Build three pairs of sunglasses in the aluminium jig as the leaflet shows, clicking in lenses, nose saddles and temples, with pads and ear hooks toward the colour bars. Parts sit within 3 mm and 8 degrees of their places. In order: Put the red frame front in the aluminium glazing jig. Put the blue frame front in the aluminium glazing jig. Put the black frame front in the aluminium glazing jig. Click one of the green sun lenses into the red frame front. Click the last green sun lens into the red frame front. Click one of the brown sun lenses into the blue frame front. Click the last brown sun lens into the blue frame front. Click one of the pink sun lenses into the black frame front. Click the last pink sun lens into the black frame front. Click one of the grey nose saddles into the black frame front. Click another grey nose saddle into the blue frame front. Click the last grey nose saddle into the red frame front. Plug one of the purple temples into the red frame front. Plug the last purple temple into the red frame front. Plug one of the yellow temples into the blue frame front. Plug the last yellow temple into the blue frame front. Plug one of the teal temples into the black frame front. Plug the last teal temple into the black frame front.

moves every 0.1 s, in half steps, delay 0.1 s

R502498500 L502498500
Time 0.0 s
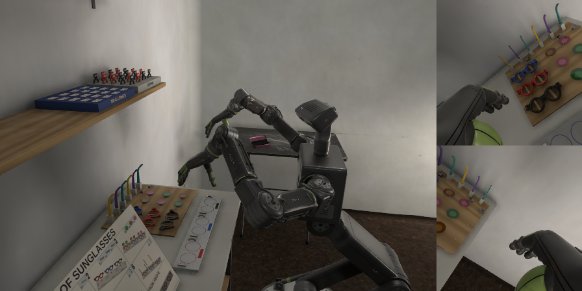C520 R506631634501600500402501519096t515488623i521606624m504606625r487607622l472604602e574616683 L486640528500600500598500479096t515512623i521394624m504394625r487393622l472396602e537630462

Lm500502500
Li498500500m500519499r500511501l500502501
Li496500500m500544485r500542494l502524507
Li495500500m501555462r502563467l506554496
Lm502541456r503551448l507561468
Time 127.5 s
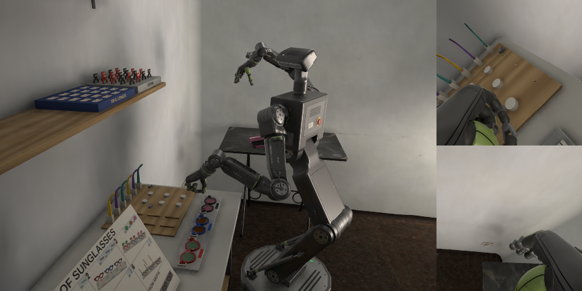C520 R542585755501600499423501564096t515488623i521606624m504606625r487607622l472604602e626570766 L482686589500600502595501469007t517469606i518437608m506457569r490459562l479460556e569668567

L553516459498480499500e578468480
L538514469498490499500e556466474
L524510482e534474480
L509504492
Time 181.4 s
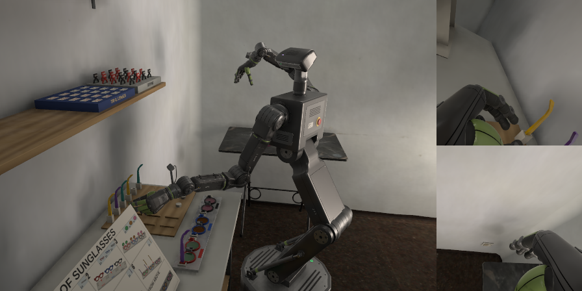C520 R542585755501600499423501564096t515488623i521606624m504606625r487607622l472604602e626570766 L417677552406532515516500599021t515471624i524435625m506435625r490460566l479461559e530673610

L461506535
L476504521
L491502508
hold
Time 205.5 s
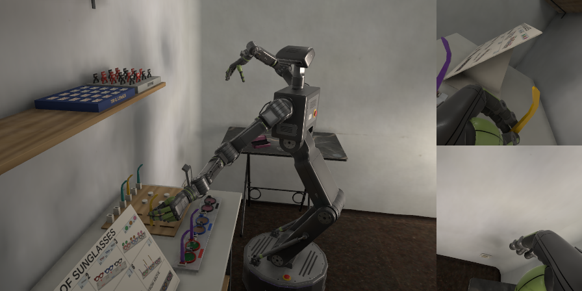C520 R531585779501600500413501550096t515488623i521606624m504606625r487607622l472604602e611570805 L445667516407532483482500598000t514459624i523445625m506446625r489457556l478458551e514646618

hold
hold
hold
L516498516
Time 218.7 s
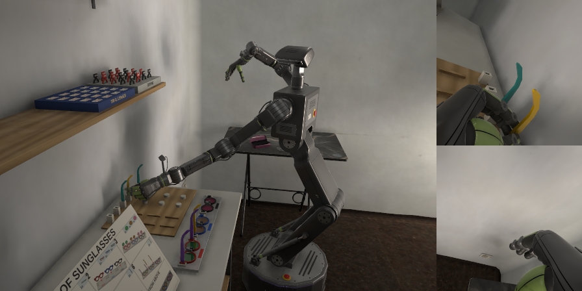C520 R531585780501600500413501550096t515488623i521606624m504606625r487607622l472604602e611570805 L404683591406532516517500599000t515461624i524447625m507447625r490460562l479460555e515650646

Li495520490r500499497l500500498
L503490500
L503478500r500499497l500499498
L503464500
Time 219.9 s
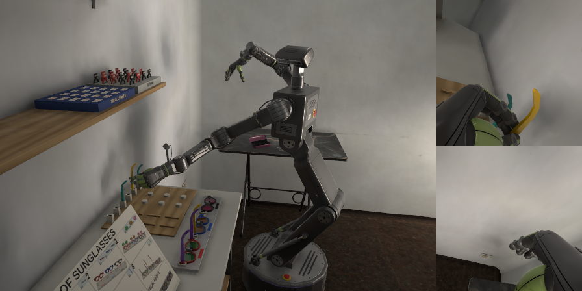C520 R531585780501600500413501550096t515488623i521606624m504606625r487607622l472604602e611570805 L412668589406532516517500599000t515461623i524447625m507447625r490457556l478459551e510639659

L602502465
L601502459
L599502455e523530498
L599500452
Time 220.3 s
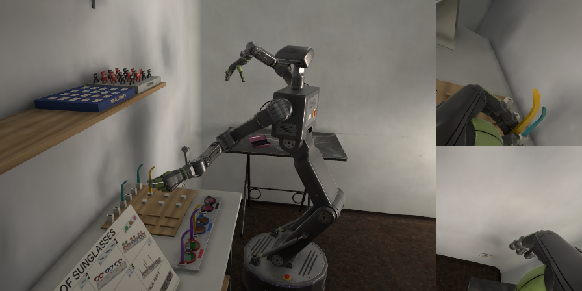C520 R531585780501600500413501550096t515488623i521606624m504606625r487607622l472604602e611570805 L434669581407532516516500599000t515461623i524447625m507447625r490457556l478459551e516646664

L598500454
L599502455
L599504455e523534475
L601504456
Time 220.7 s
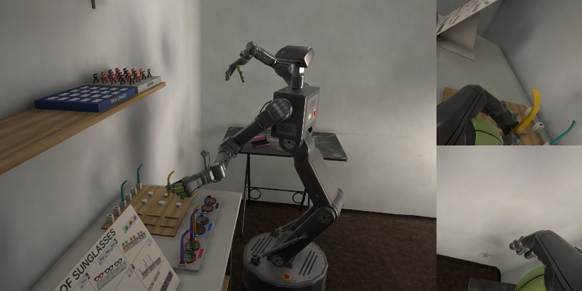C520 R531585780501600500413501550096t515488623i521606624m504606625r487607622l472604602e611570805 L456670571406532516516500599000t515461623i524447625m507447625r490457556l478459551e521654661

L601504456
L600508458
L600512458e534536458
L592514462
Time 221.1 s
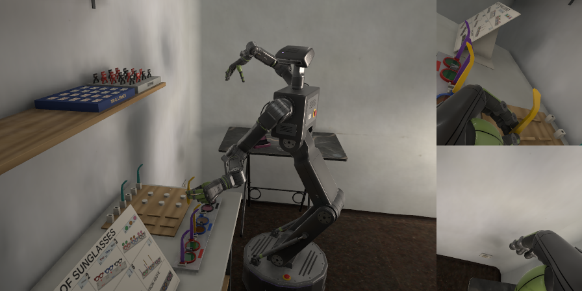C520 R531585780501600500413501550096t515488623i521606624m504606625r487607622l472604602e611570805 L478672562406532516516500599000t515461623i524447625m507447625r490457556l478459551e529662654

L578514466
L560512474
L541510482
L523508491t507463479m497521487
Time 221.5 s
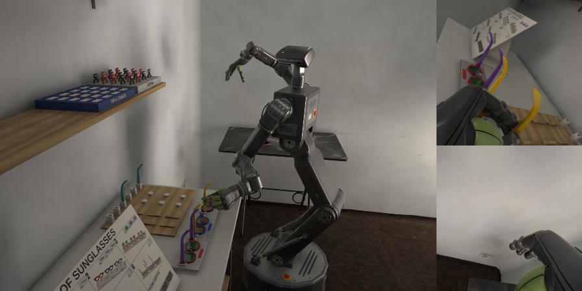C520 R531585780501600500413501550096t515488623i521606624m504606625r487607622l472604602e611570805 L494675555406532516516500599000t515461623i524447625m507447625r490457556l478459551e536668646

hold
hold
hold
L493500502498496499500
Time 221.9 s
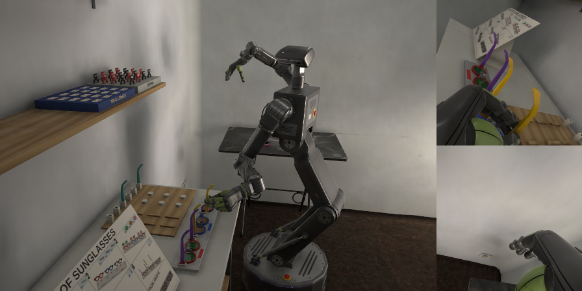C520 R531585780501600500413501550096t515488623i521606624m504606625r487607622l472604602e611570805 L495676554406532516516500599000t515461624i524447625m507447625r490457556l478459551e538670645

L486500504498492499500
L482502506498490499500
L482502506498490499500e477484525
L485506506498490499500
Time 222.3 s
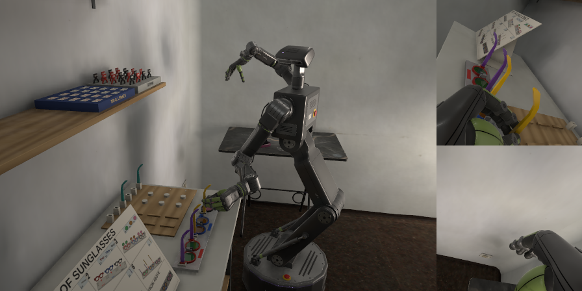C520 R531585780501600500413501550096t515488623i521606624m504606625r487607622l472604602e611570805 L492677555406533510511501599000t515461624i524447625m507447625r490457556l478459551e535668648

L489514504498492499500
L493516502
L500514500
L504508498
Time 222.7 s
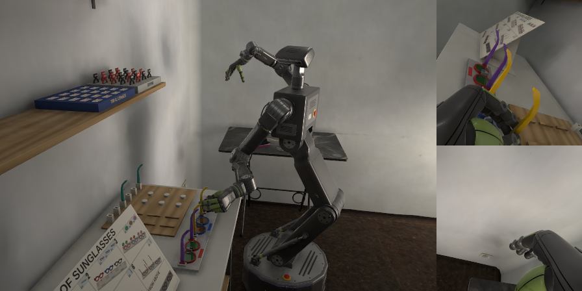C520 R531585780501600500413501550096t515488623i521606624m504606625r487607622l472604602e611570805 L489680556406534505506502600000t515461624i524447625m507447625r490457556l478459551e533666652

hold
hold
hold
L500504500
L500512500
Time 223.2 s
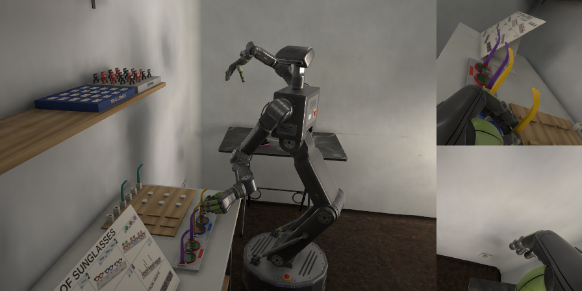C520 R531585780501600500413501550096t515488623i521606624m504606625r487607622l472604602e611570805 L490681556406534505506502600000t515461624i524447625m507447625r490457556l478459551e534666652

L500516503498502499500
L500520503
hold
L499518502
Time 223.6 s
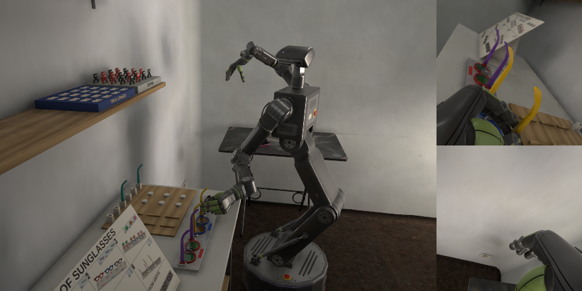C520 R531585781501600499413501550096t515488623i521606624m504606625r487607622l472604602e611570805 L489681556406533505507504600000t517461624i524447625m507447625r490457556l478459551e534667652

hold
hold
L500508500
L501498498t503471486i496515493m498516490
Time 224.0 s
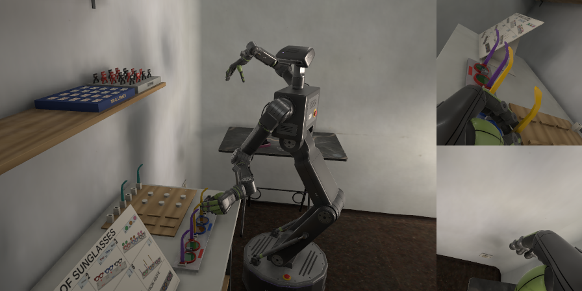C520 R531585781501600499413501550096t515488623i521606624m504606625r487607622l472604602e611570805 L489681556406533505507504600000t517461624i524447625m507447625r490457556l478459551e535667652

L501498498t501490496i499505498m499506497
Lt501501500i500499500m500499500
Lt501503500i500497500m501497500
Lt501504500i500495500m501495500
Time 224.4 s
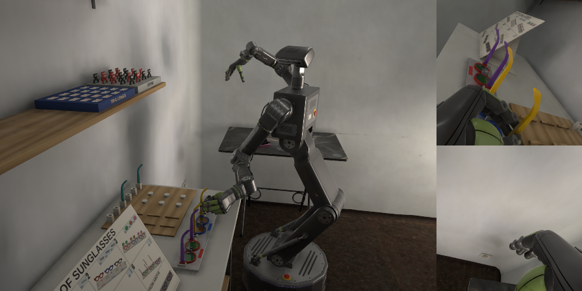C520 R531585780501600500413501550096t515488623i521606624m504606625r487607622l472604602e611570805 L489681556406534506507503600003t516463624i524445626m507445626r490457556l478459551e534667652

Lt500506500i500493499m500493499r500500503l500501501
Lt499504501i500495500r500501504l501502505
Lt499501501m499498500r500503505l500501504
L503496500t499499500r500502506l500501503
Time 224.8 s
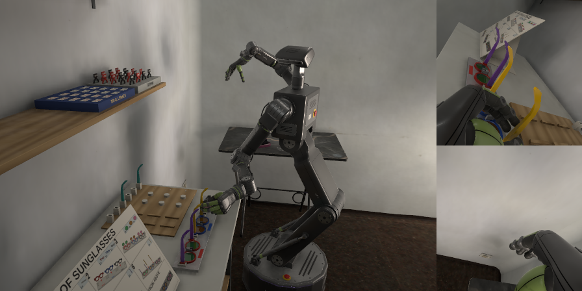C520 R531585780501600500413501550096t515488623i521606624m504606625r487607622l472604602e611570805 L489681556406534506507503600015t516468624i524439625m507438625r490458559l478460554e534667652

L513492500t499499500r500501505l500500502
L523488498
L528488497r500500502l501500502
L525490498e503502497
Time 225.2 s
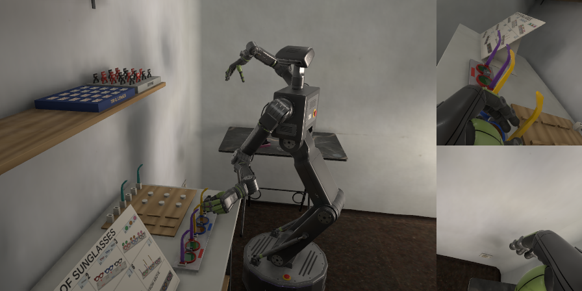C520 R531585780501600500413501550096t515488623i521606624m504606625r487607622l472604602e611570805 L492680556406534506507503600013t515467624i524439625m506439625r490460565l478460557e535667651

L516494500l500500502
Ll500500502
hold
hold
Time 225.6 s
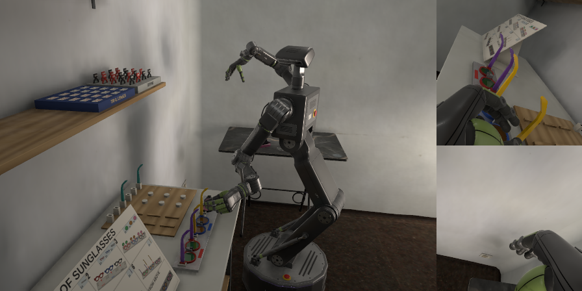C520 R531585780501600500413501550096t515488623i521606624m504606625r487607622l472604602e611570805 L495679556406534506507503600013t515467625i524439625m506439625r490460566l478461559e536668651

hold
hold
L503498497
hold
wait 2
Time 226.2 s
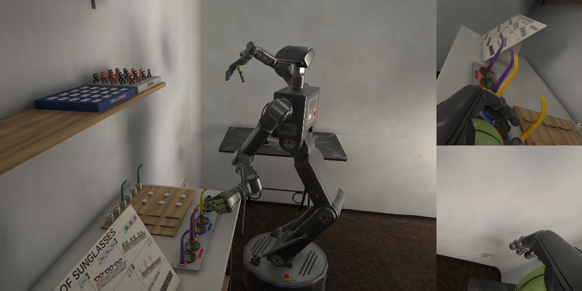C520 R531585780501600500413501550096t515488623i521606624m504606625r487607622l472604602e611570805 L495679555406534506507503600013t515467625i524439625m506439625r490460566l478461560e536668651

L512494517t500504500i499497500m500496500
L518490538
L511490553i500497500
L497490557500502500500e482474553
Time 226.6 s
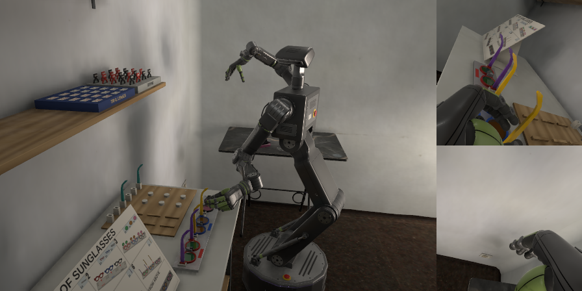C520 R531585780501600500413501550096t515488623i521606624m504606625r487607622l472604602e611570805 L497678561406534506507503600020t515470625i523436625m506436625r490460566l478461560e537668655

L466492557502504501500e445446548
L438496553502504501500e420422540
L419498545502504501500e428422531
L409498534502504501500e454442524
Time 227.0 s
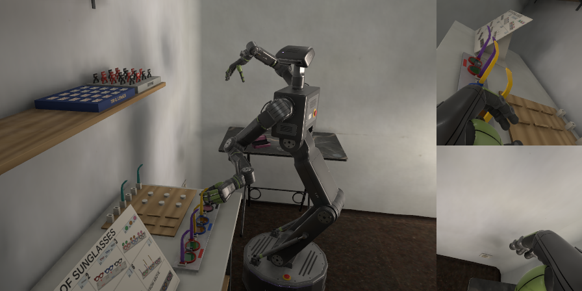C520 R531585780501600499413501550096t515488623i521606624m504606625r487607622l472604602e611570805 L487677573406533508509502600021t515471625i524435625m506435625r490460566l478461560e527657665

L407496522e470460514
L405498512502504501500e473468504
L402496505502504501500e474472491
L402496499e473474483
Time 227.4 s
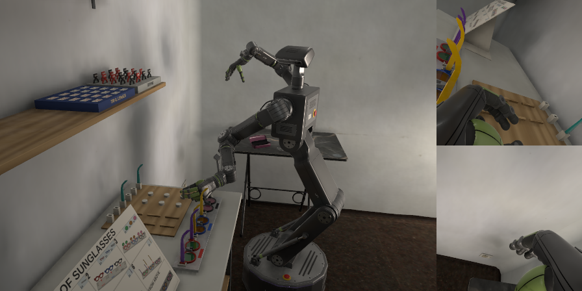C520 R531585780501600499413501550096t515488623i521606624m504606625r487607622l472604602e611570805 L465677578406532511512501599021t515471625i524435625m506435625r490460566l478461560e518646669

L401498494500502500500e472476474
L402498489500504500500e472480464
L404496488502504501500e473482460
L404498488e476484457
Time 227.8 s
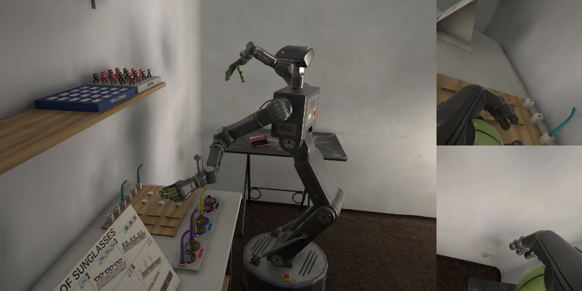C520 R531585780501600499413501550096t515488623i521606624m504606625r487607622l472604602e611570805 L443677576406532514515501599021t515471625i524435625m506435625r490460566l478461560e512641663

L404500491e480490455
L407502493500502500500e488500451
L421506495e492506450
L436508496
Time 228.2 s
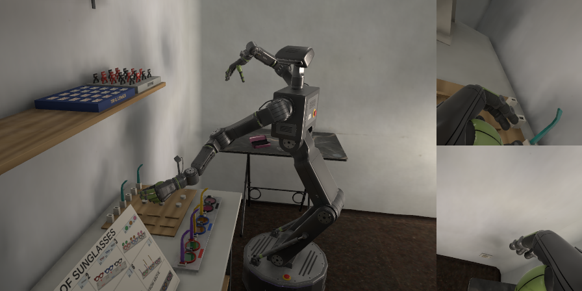C520 R531585780501600500413501550096t515488623i521606624m504606625r487607622l472604602e611570805 L421678575407532516517501599021t515471625i524435625m506435625r490460566l478461560e508639652

L456508497
L476504498
L491500498
L500498500
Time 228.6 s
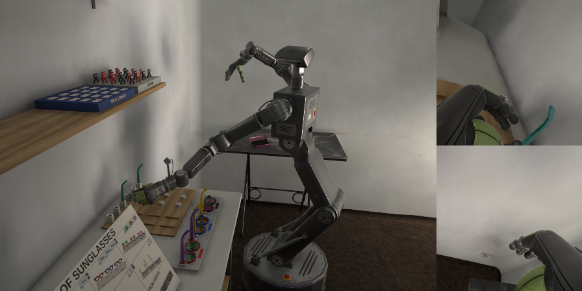C520 R531585780501600500413501550096t515488623i521606624m504606625r487607622l472604602e611570805 L412680574407532516517501599021t515471625i524435625m506435625r490460566l478461560e507640644

hold
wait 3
L504494501
hold
L502496501502500501500
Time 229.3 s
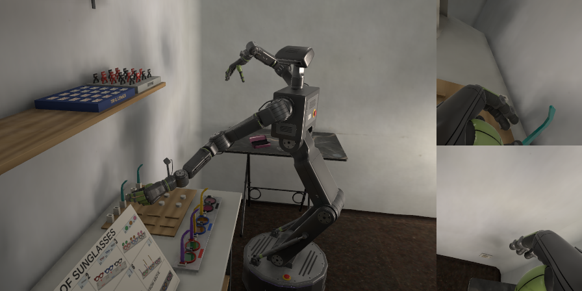C520 R531585780501600500413501550096t515488623i521606624m504606625r487607622l472604602e611570805 L412680574407532516517501599021t515471625i524435625m506435625r490460566l478461560e507640644

L502496501
hold
hold
Le511518499
Le522534495
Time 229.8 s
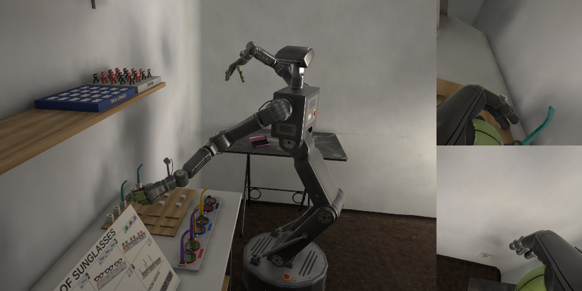C520 R531585780501600500413501550096t515488623i521606624m504606625r487607622l472604602e611570805 L412679574406531516517500599021t515471625i524435625m506435625r490460566l478461560e507640644

Le526540493
Le526538490
L503498503500500500500e526534488
Le526530485
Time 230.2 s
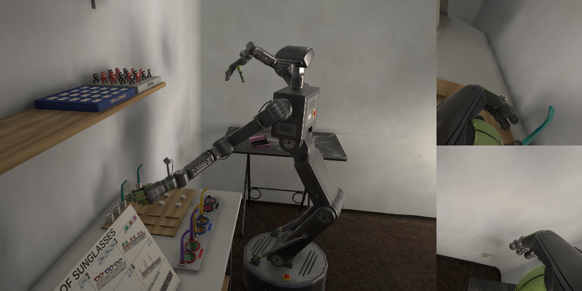C520 R531585780501600500413501550096t515488623i521606624m504606625r487607622l472604602e611570805 L412679574406532516517500599021t515471625i524435625m506435625r490460566l478461560e513648643

Le524528484
Le521526481
Le521522481
Le518518481
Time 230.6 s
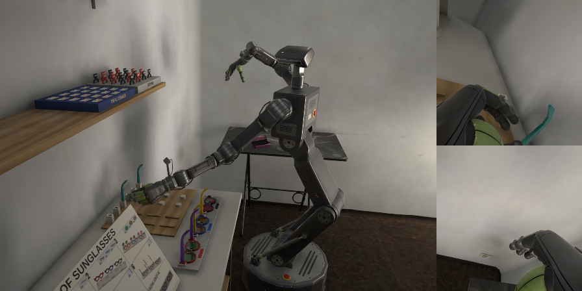C520 R531585780501600500413501550096t515488623i521606624m504606625r487607622l472604602e611570805 L412680574407532516517500599021t515471625i524435625m506435625r490460566l478461560e518654639

hold
L502496501
hold
hold
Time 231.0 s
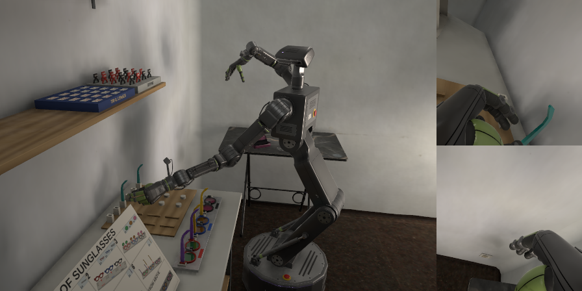C520 R531585780501600500413501550096t515488623i521606624m504606625r487607622l472604602e611570805 L412679574406532516517500599021t515471625i524435625m506435625r490460566l478461560e520657637

L499498502
L479504503
L456510506
L452512507
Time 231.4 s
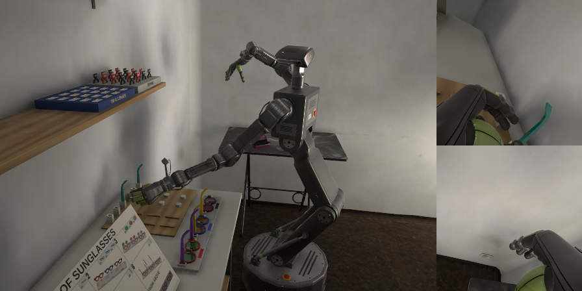C520 R531585780501600500413501550096t515488623i521606624m504606625r487607622l472604602e611570805 L408680575406531516517500599021t515471625i524435625m506435625r490460566l478461560e519655635

L464510506
L483504504
L497498503
L503496503
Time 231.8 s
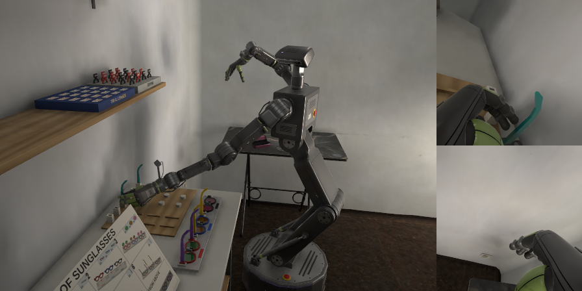C520 R530585780501600500413501550096t515488623i521606624m504606625r487607622l472604602e611570805 L401683576406531516517500599021t515471625i524435625m506435625r490460566l478461560e515649626

hold
Lt500494500i500505500m500505500
hold
Lt500494500i500506500m500505500
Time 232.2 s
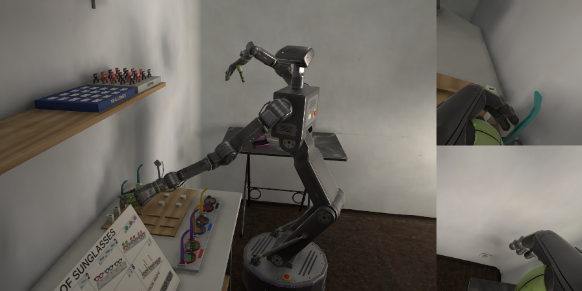C520 R531585780501600500413501550096t515488623i521606624m504606625r487607622l472604602e611570805 L401683576406531516517500599016t515469625i524438626m506438625r490460566l478461560e515649626

Lt500495500i500506500m500505500
Lt500495500i500506500m500505500
Lt500495500i500506500m500505500
Li500506500m500506500
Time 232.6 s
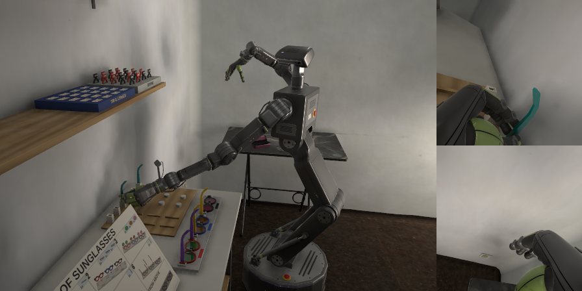C520 R531585780501600500413501550096t515488623i521606624m504606625r487607622l472604602e611570805 L401683576406532516517500599004t515463625i524444626m506444626r490460566l478461560e515649626

Lt500492497i499505498m500503498
Lt502476490i497511495m499510494r500500498l500500498
Lt505462480i495517491m498516490r500500497
Lt506460477i494520490m498518489l501500497
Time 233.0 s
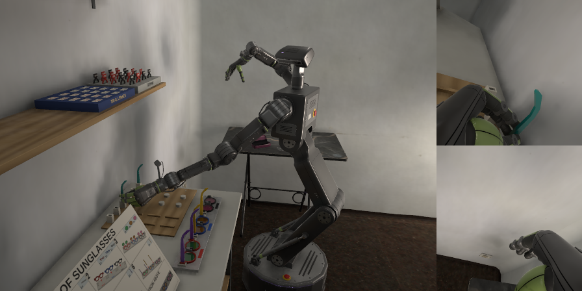C520 R531585780501600500413501550096t515488623i521606624m504606625r487607622l472604602e611570805 L401683576406532516517500599000t515461624i524447626m506446625r490460565l478461559e515649626

Lt506460477m498519489r500500497
Li495521490r500500497l501499498
Li494520490r500500497l501500498
Lr500500497l500500498
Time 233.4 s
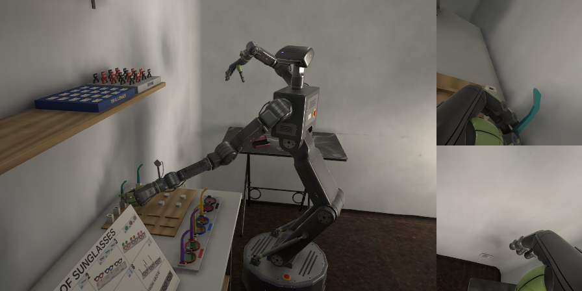C520 R531585780501600500413501550096t515488623i521606624m504606625r487607622l472604602e611570805 L401683576406531516517500599000t515460624i523447626m505446625r490460561l479460556e515649626

L503494500
L503484500i495521489r500499497l500500498
L504470501
L504462501
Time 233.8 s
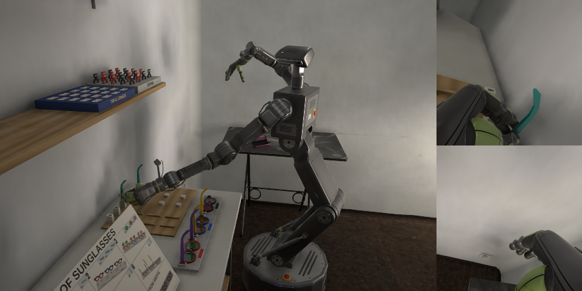C520 R530585780501600500413501550096t515488623i521606624m504606625r487607622l472604602e611570805 L401681576406532516517500599000t514461624i524447626m505446625r491460558l479460553e514649627

L503460500i494520490r499499499l500499498
L503458500
L504458501
L512462502r500498499l500499499
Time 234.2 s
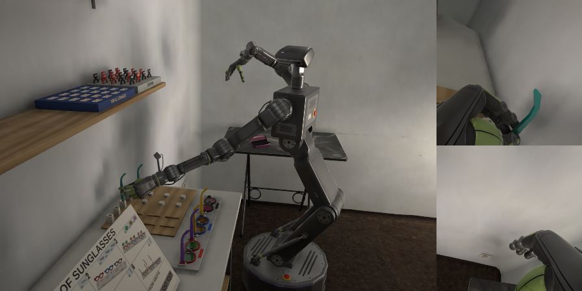C520 R531585780501600500413501550096t515488623i521606624m504606625r487607622l472604602e611570805 L401673576406532516517500599000t514460624i524447626m505446625r490459557l478459551e512647634

L526468503
L556478502
L581488502e539546550
L597496502500500500500e553554546
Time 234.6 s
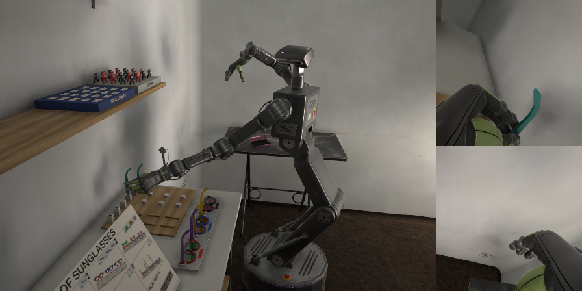C520 R530585780501600500413501550096t515488623i521606624m504606625r487607622l472604602e611570805 L410668576407532516517500599000t514460624i524447626m505446625r490457556l478458551e513648643

L600500502e555552540
L590500501e550542531
L573500503e543534523
L551498501
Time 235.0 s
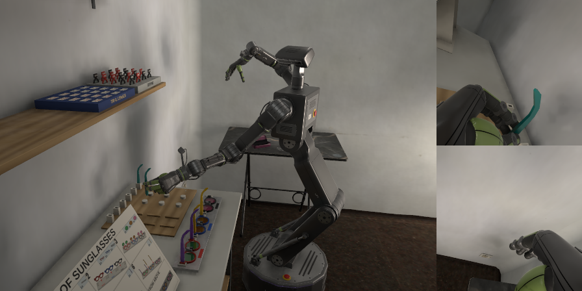C520 R531585780501600500413501550096t515488623i521606624m504606625r487607622l472604602e611570805 L430668576407532515516500599000t514460624i524447626m505446625r490457556l478458551e524659652

L533500501
L517500501
hold
hold
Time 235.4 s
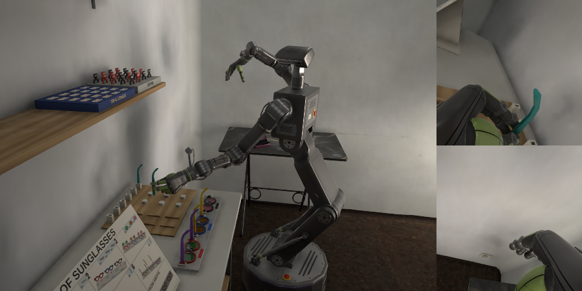C520 R531585780501600500413501550096t515488623i521606624m504606625r487607622l472604602e611570805 L436668577407532516516500599000t514460624i524447626m505446625r490457556l478458551e529663654

hold
hold
hold
L501498498
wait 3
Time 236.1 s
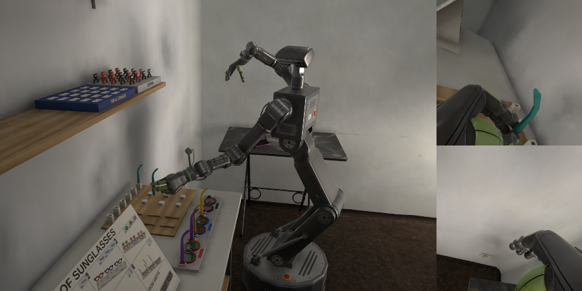C520 R531585780501600500413501550096t515488623i521606624m504606625r487607622l472604602e611570805 L436669576407532516517500599000t514460624i524447626m505446625r490457556l478458551e529663654

B498499496
B493496483
B485492466
B478488451
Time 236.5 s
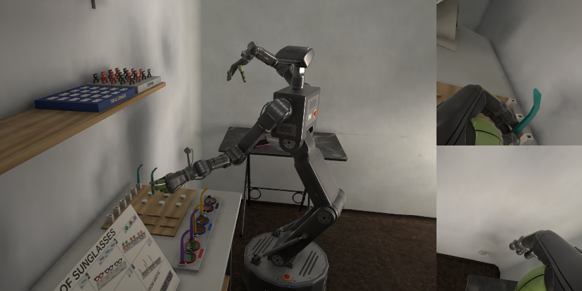C520 R535585782501600500415501553096t515488623i521606624m504606625r487607622l472604602e615570805 L434669582407532519520500598000t514460624i524447626m505446625r490457556l478458551e530663655

B474486441
B472485436
B472486438
B475488444
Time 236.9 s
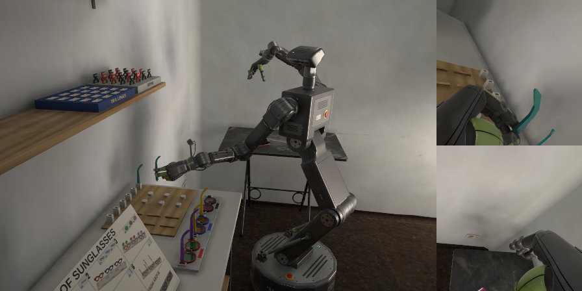C520 R571585794500600499426501567096t515488623i521606624m504606625r487607622l472604602e649570802 L433668616412532536538500593000t514460624i524447626m505446625r490457556l478458551e539663669

B481490456
B488493471
B495497488
hold
